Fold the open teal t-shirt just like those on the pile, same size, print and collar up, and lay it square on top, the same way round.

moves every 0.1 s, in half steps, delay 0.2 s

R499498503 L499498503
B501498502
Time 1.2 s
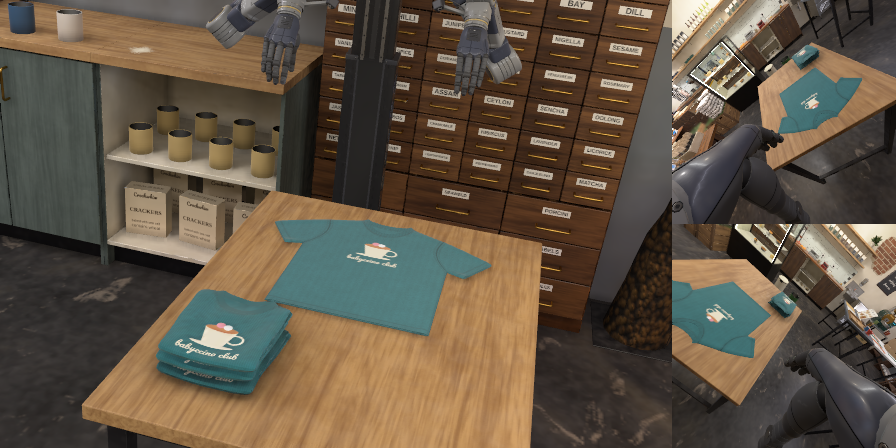C527 R481640722500600500482500402096t515488623i521606624m504606625r487607622l472604602e436630793 L591638729500600500518500598096t515512623i521394624m504394625r487393622l472396602e630640799

B502492506
B504484511
B506476516
B508469522
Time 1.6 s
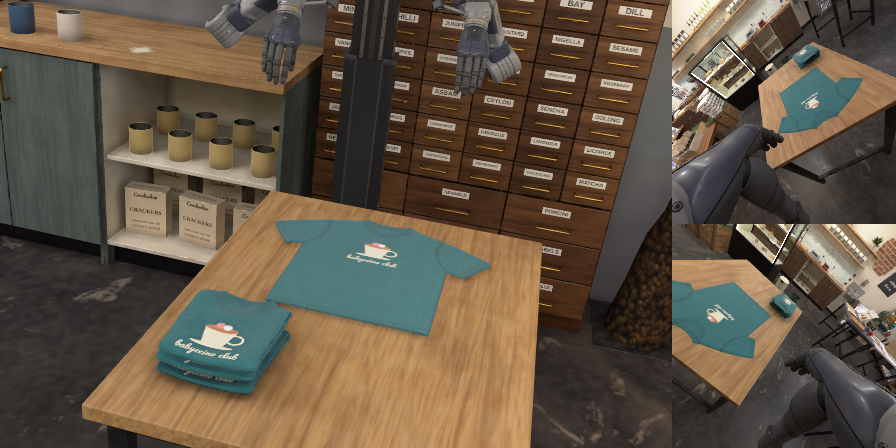C527 R481639721499600500483500401096t515488623i521606624m504606625r487607622l472604602e435630792 L590638729500600500516500599096t515512623i521394624m504394625r487393622l472396602e629640799

B510462527
B512455531
B513450535
R498500501 L498500501 B515446539
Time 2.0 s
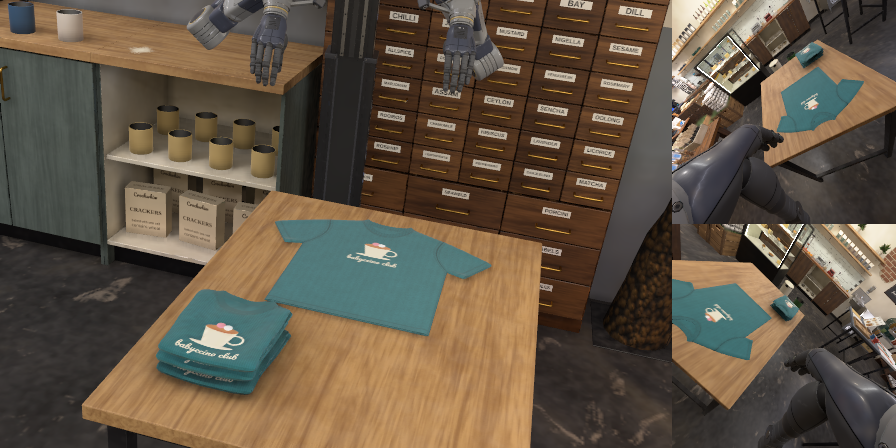C527 R472639716500600500491500400096t515488623i521606624m504606625r487607622l472604602e424630784 L581638732500600500509500600096t515512623i521394624m504394625r487393622l472396602e618640804

B516442541
B517438543
B518436545
B519435547
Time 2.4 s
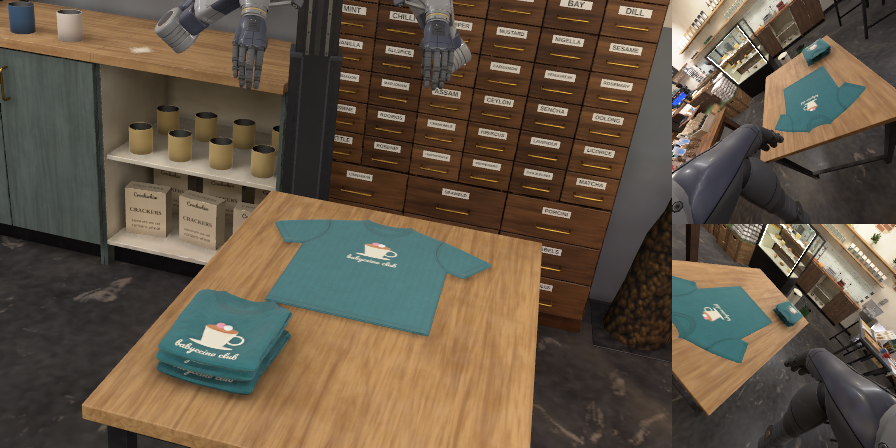C527 R462640706500600500503500400096t515488623i521606624m504606625r487607622l472604602e405630768 L568638735500600500497500600096t515512623i521394624m504394625r487393622l472396602e595640811

B519434547
B518434547
B518436546
B517439544
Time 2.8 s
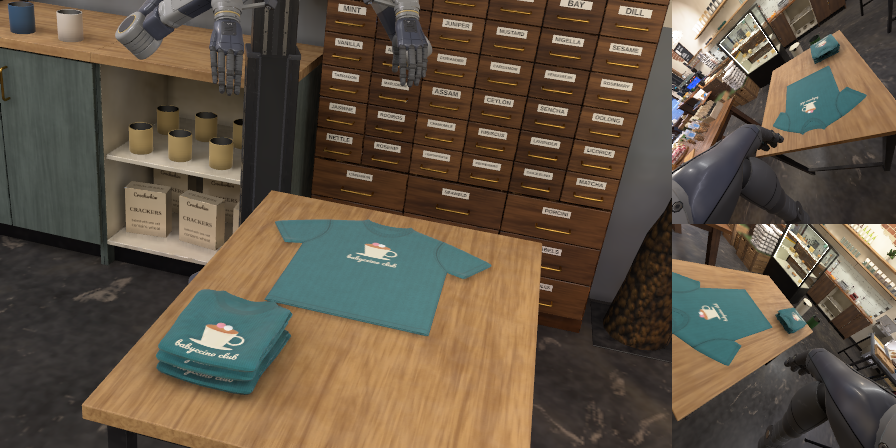C527 R450640692500600500518500402096t515488623i521606624m504606625r487607622l472604602e386630745 L551638736500600500482500598096t515512623i521394624m504394625r487393622l472396602e568640815

B516442541
B515446538
B514450535
B512456531
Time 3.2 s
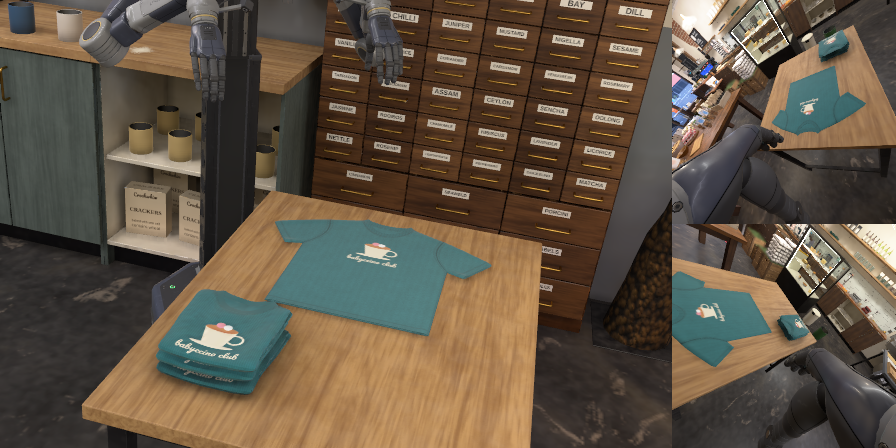C527 R441640678500600500531500405096t515488623i521606624m504606625r487607622l472604602e370630721 L535638736500600500469500595096t515512623i521394624m504394625r487393622l472396602e541640816

B510462527
B508469522
B506476517
B504484512
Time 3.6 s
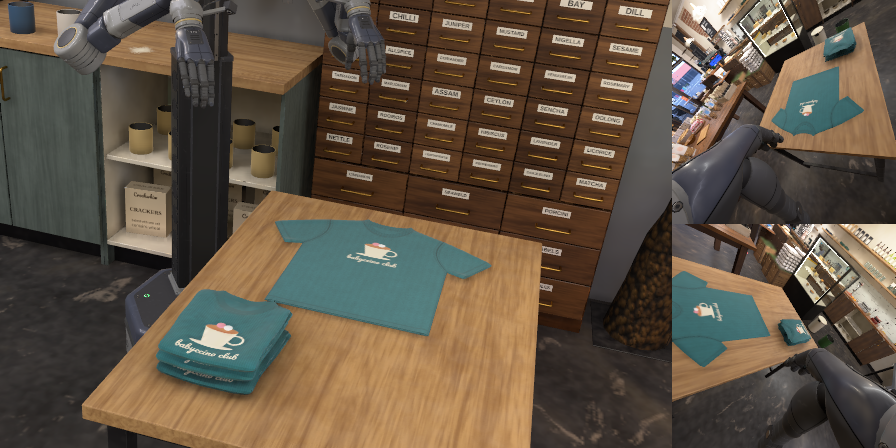C527 R436640667500600500539500408096t515488623i521606624m504606625r487607622l472604602e361630703 L524638733500600500461500592096t515512623i521394624m504394625r487393622l472396602e521640814

B502492506
hold
hold
hold
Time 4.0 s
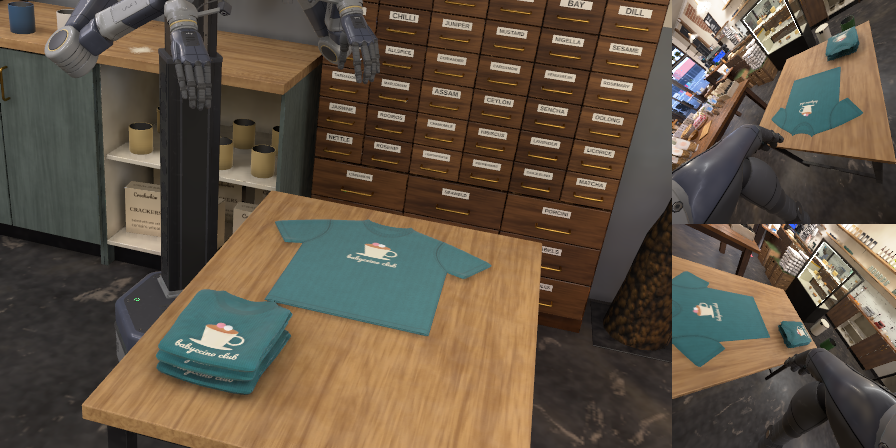C527 R435640664500600500542500409096t515488623i521606624m504606625r487607622l472604602e359630696 L521638733500600500458500591096t515512623i521394624m504394625r487393622l472396602e514640813

hold
hold
hold
hold
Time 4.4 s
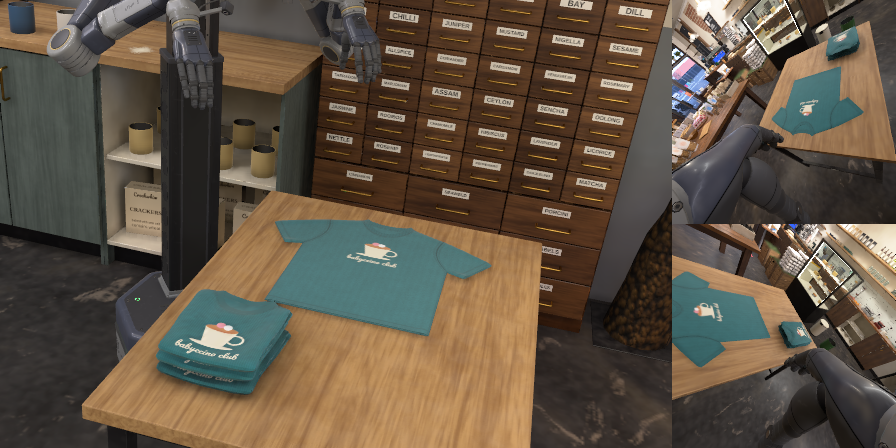C527 R436640665499600500542500409096t515488623i521606624m504606625r487607622l472604602e359630696 L522638733500600500458500591096t515512623i521394624m504394625r487393622l472396602e514640813

hold
hold
B501498502
B503494506
